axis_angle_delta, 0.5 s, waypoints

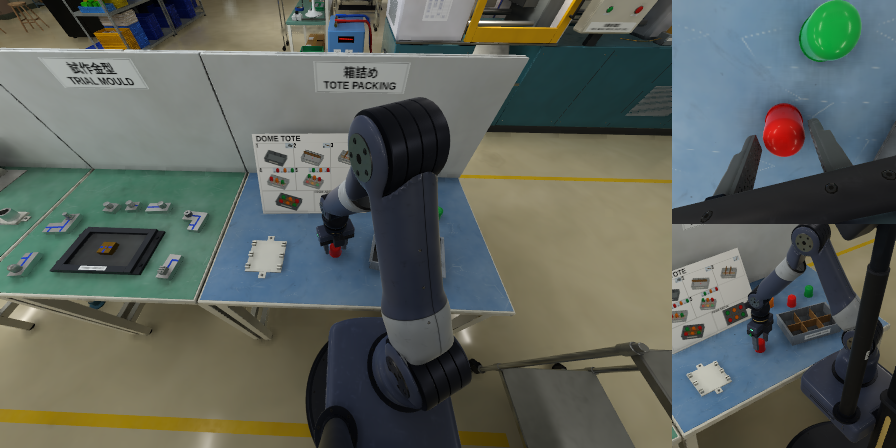R 408 171 40, -1 0 -100, 34 -94 0, 52. Base. Camera 15 157 713, 59 2 -81, 3 -100 0

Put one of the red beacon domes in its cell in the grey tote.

position: 0.0 -0.1 0.1; gripper: 0.2
